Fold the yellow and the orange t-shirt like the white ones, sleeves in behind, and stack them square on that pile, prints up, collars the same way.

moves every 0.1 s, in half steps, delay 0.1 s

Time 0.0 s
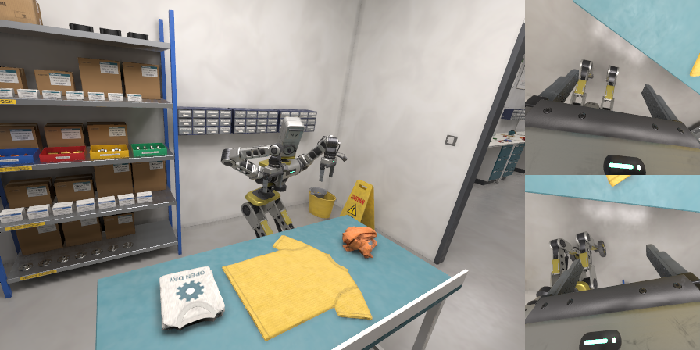C519 R524630566500600500433500425110e462599595 L605624606500600500433500425110e619585675

hold
R500496500 L500496500
R500484500e500484500 L500484500e500484500
R500470500e500470500 L500470500e500468500
R500458500e500460500 L500458500e500460500
R500450500e501454501 L500450500e497458497
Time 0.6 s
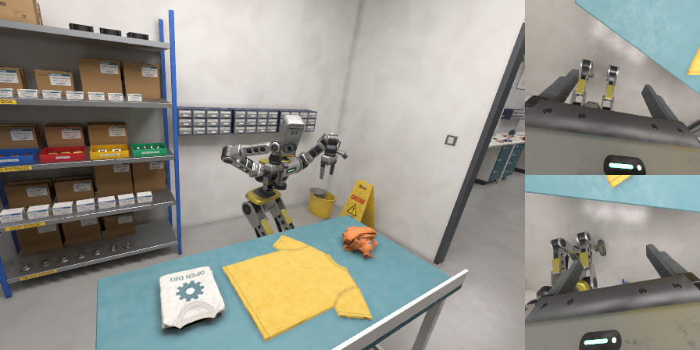C519 R524625566500600500433500425110e462595595 L605620606500600500433500425110e618581675

R500450500e501454501 L500450500e497458497
R500458500e500458500 L500458500e500458500
R500460500e500458500 L500460500e500458500
R500460500e500458500 L500460500e500458500
R500458500e500460500 L500458500e500458500
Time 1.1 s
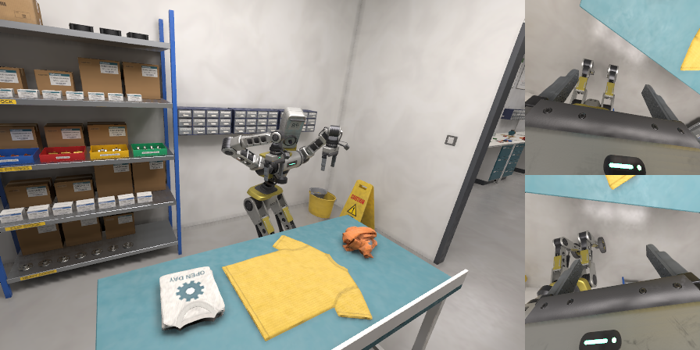C519 R524613566500600500433500425110e463583595 L605607605500600500433500425110e618570674

R500460500e500460500 L500460500e500460500
R500462500e500460500 L500462500e500460500
R500462500e500460500 L500462500e501460501
R500468500e497464497 L500468500e504460502
R500482500e497476497 L500482500e504470502
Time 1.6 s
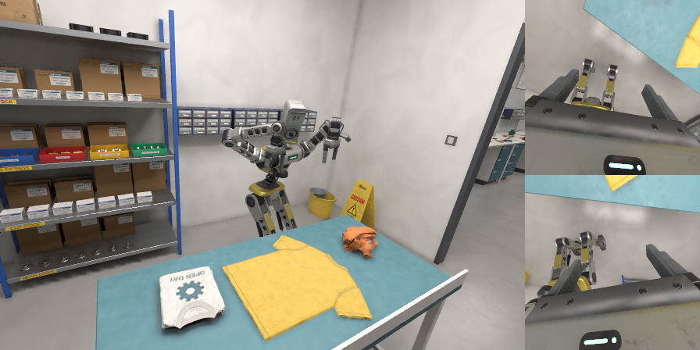C519 R524601566500600500433500425110e462570595 L605595606500600500433500425110e618556675

hold
hold
hold
hold
hold
B500500499
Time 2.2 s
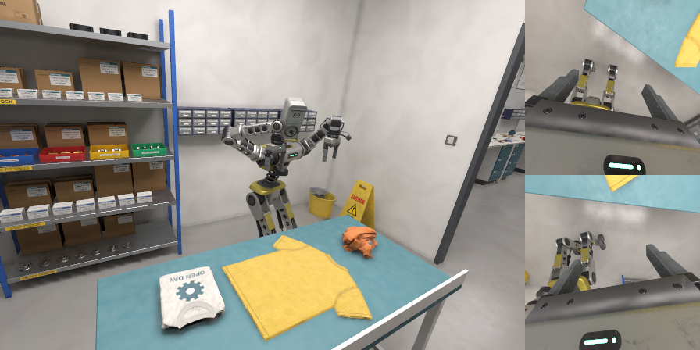C519 R524600566500600500433500425110e462569595 L605595606500600500433500425110e619555675

B500500495
B500500488
B500500481
B500500475
B500500469
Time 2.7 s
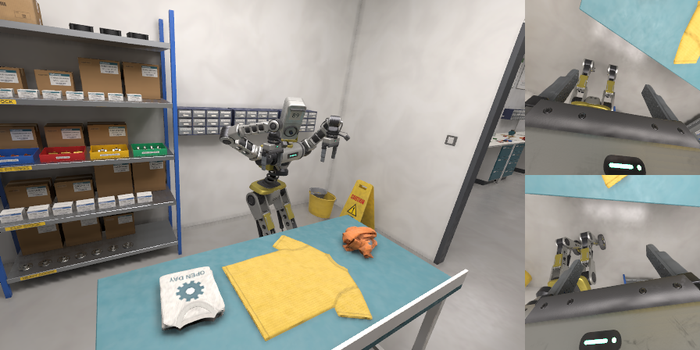C519 R519600566500600500430500428110e459569597 L601595603500600500430500428110e618555672

B500500462
B500500456
R497500500 L499500499 B500500451
B500500446
B500500441
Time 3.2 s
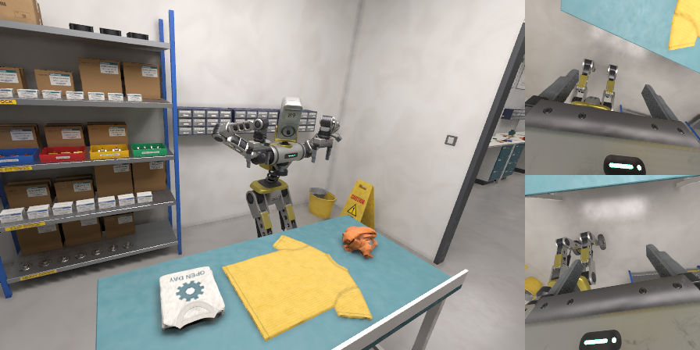C519 R500600571500600500420500441110e447569611 L588595594500600500420500441110e616555660

B500500437
B500500433
B500500429
B500500425
L499498501 B500500422
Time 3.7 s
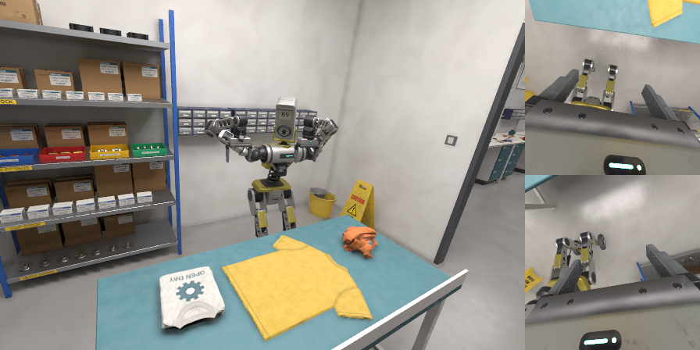C519 R473600585500600500407500463110e432569636 L563595585500600500407500463110e608555643

B500500420
R499500501 B500500419
L500500500 B500500418
B500500417
B500500416
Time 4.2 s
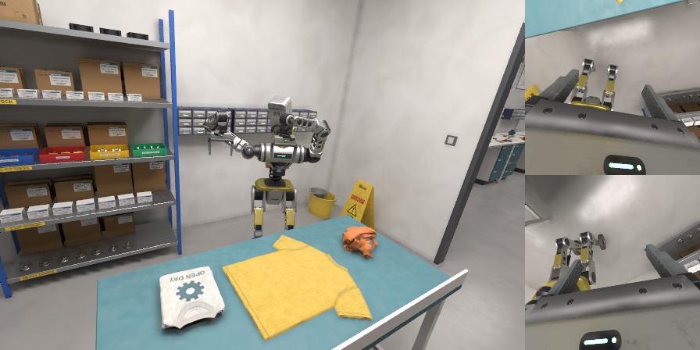C519 R444601614500600500400500497110e422569679 L529594583500600500400500497110e588555621

B500500416
B500500417
L500500500 B500500419
B500500421
B500500424
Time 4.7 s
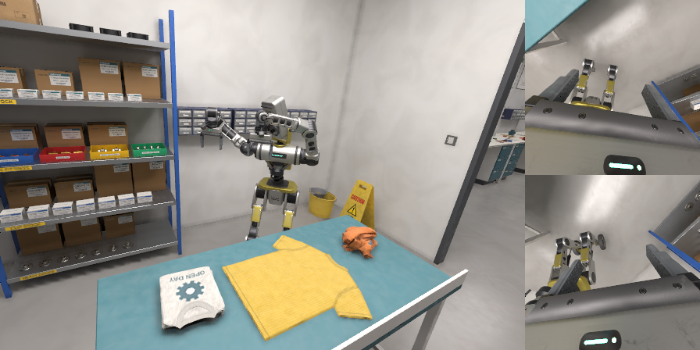C519 R428601644500600500403500525110e425569709 L501594590500600500403500525110e571555611

B500500426
B500500429
B500500433
R501498499 B500500438
B500500443
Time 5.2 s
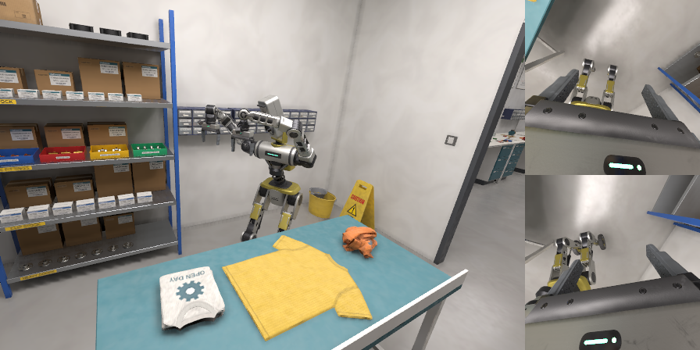C519 R422600679500600500415500552110e439569745 L475594606500600500415500552110e546555605

B500500447
B500500452
B500500458
L501500499 B500500464
B500500470
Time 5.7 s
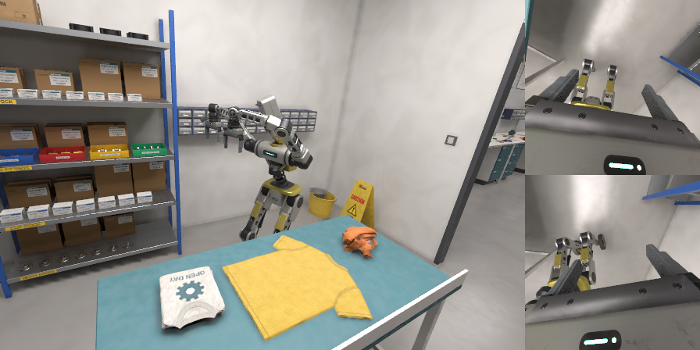C519 R423600698500600500424500565110e450569759 L464594618500600500424500565110e534555605

B500500477
R500500497 B500500483
L500500497 B500500490
B500500496
B504500499
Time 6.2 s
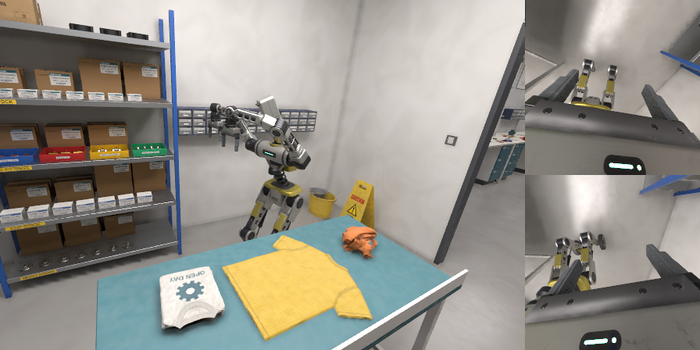C519 R424600706500600500429500570110e456569766 L459594623500600500429500570110e528555606

B512500500
B520500500
B528500500
R499502499 B536500500
B543500500
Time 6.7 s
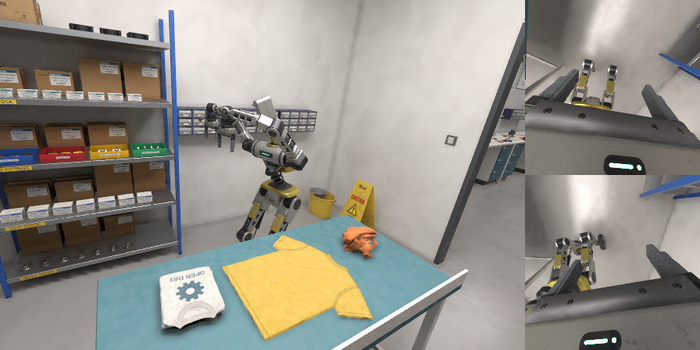C519 R417600699500600500429500570110e451569760 L453594616500600500429500570110e522555600

B549500500
B555500499
B559500499
B563500500
B566500500
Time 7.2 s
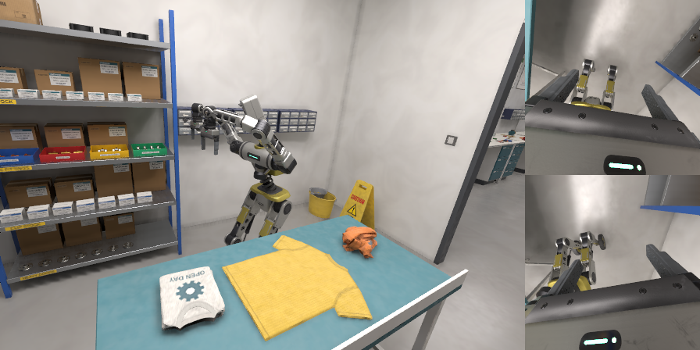C519 R394600676500600500429500571110e426569736 L429594592500600500429500571110e497555575

B569500499
B570500499
B569500500
B568500500
L501500501 B567500500
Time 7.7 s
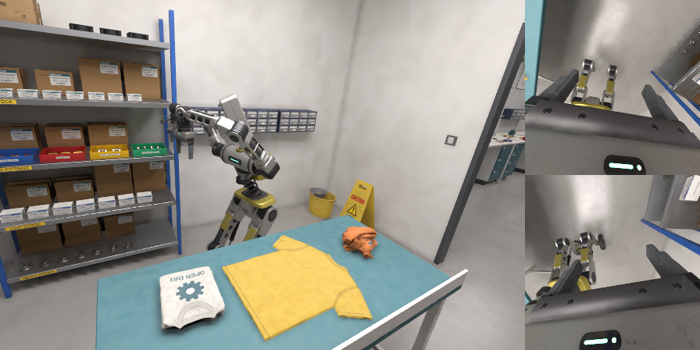C519 R367600649500600500429500571110e399569709 L402594565500600500429500571110e470555548

B564500499
B560500499
B555500500
B550500500
B544500500
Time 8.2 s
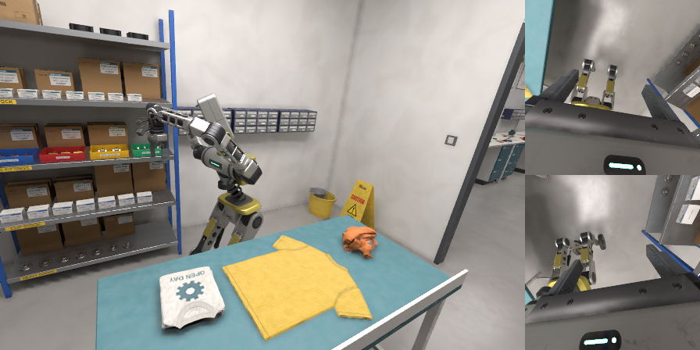C519 R344600626500600500429500571110e376569686 L379595543500600500429500571110e447555525

B537500500
B530500500
B522500500
B514500500
hold
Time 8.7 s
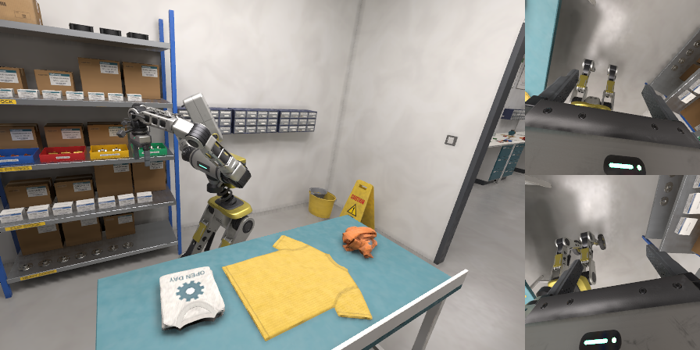C519 R333601615500600500429500571110e366569675 L368595532500600500429500571110e437555515

B501500503
B500500510
B500500518
B500500526
B500500534
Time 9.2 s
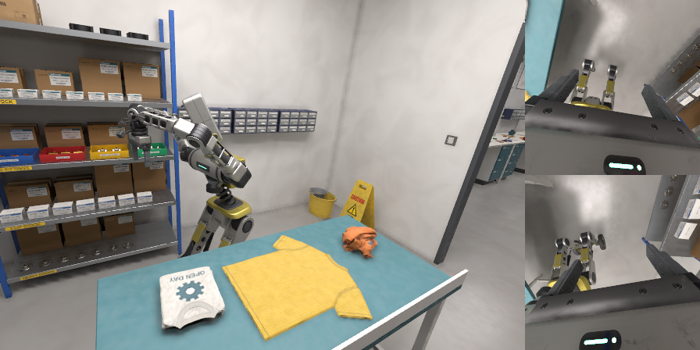C519 R332600611500600500427500568110e363569673 L371595529500600500427500568110e439555514

L501500499 B500500541
R500500497 B500500548
B501500554
B501500559
B500500564
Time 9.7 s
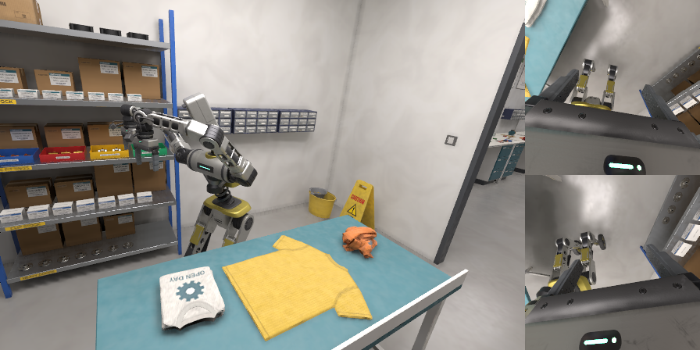C519 R331600586500600500414500552110e348569652 L385595514500600500414500552110e456555513

B500500570
B500500574
R500500497 L501500499 B500500576
B500500579
B500500581
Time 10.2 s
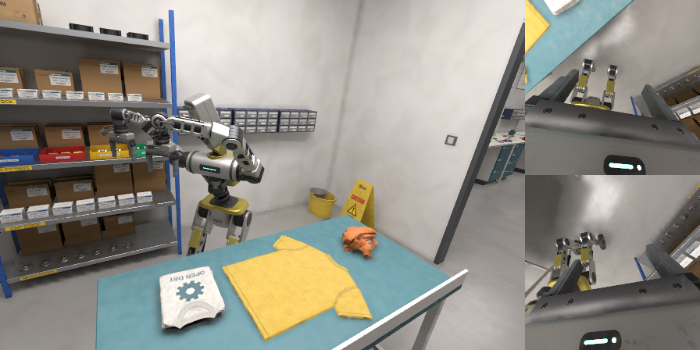C519 R337600553500600500403500526110e335568621 L410595499500600500403500526110e478555518

B500500582
B500500581
B500500581
B500500580
B500500578
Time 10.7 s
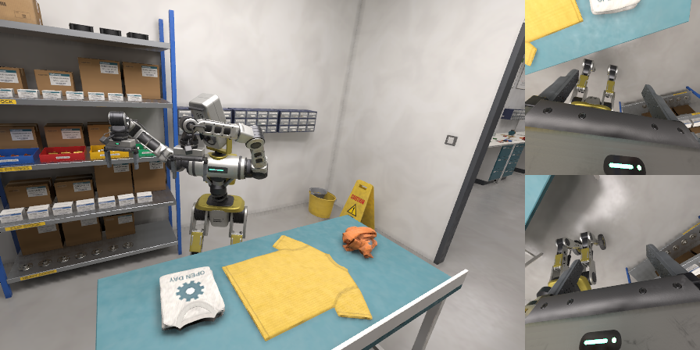C519 R353600523500600500400500498110e332568592 L437595492500600500400500498110e495555528

B500500575
B500500571
B500500567
B500500562
R499500501 B500500556
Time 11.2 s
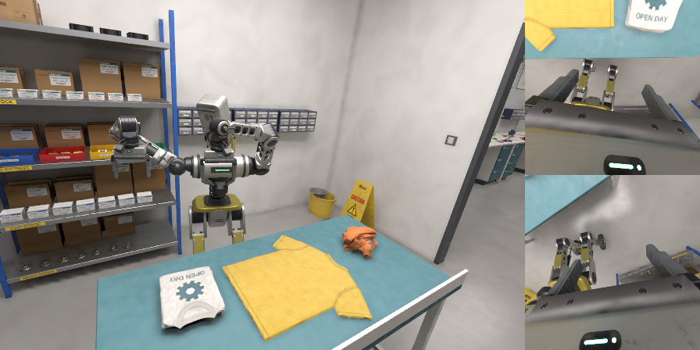C519 R377600498500600500405500468110e338568554 L467595493500600500405500468110e514555546

B500500550
B500500544
B500500537
L497500500 B500500530
B500500522
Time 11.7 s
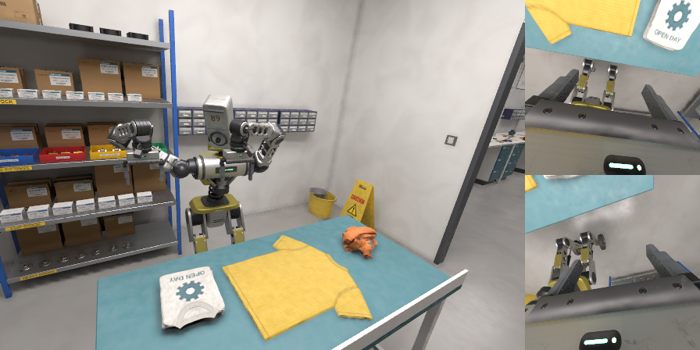C519 R392600488500600500411500454110e344569539 L482595496500600500411500454110e519555555

R497500500 B500500514
B500500506
hold
hold
hold
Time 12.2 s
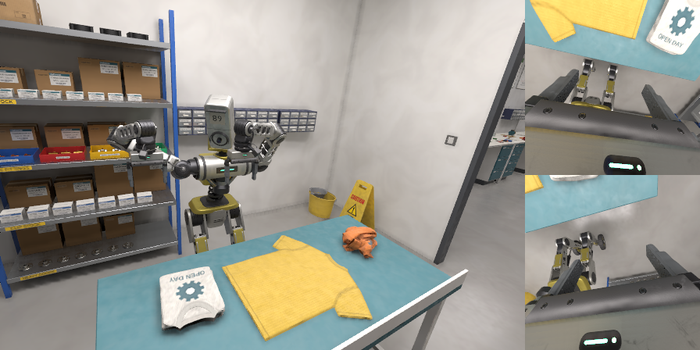C519 R395600486500600500413500451110e347569534 L485594498500600500413500451110e521555559

L508504500500504500500
L523512500500510500500
L540524501503520500500
L558534503503528500500
L572546506503536500500
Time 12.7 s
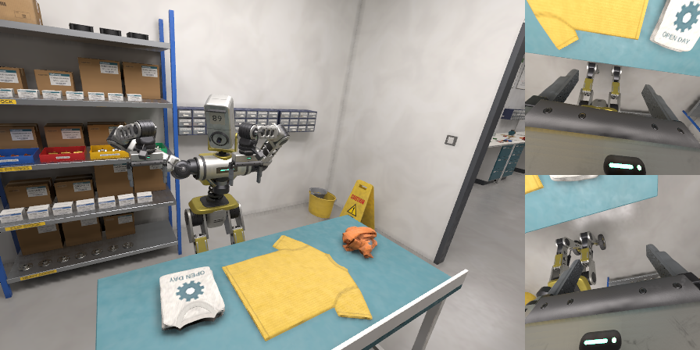C519 R395600486500600500413500451110e347569534 L493599498500600501407500464110e528557559

L583558512503544500500
L590570519503552500500
L593578527501556501500
L591586535501560501500
L587590541501564501500
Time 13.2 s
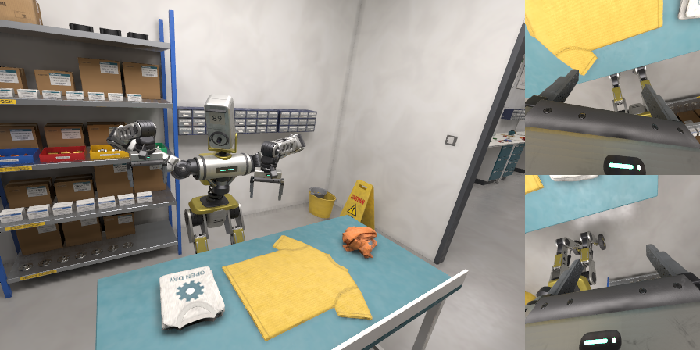C519 R395600486500600500413500451110e347569534 L515617503500600503400500507110e547566564

L578592550501566501500e581570547
L569590558499566501500
L560586559499562501500
L547578560499558501500
L536568557499554501500e540556556
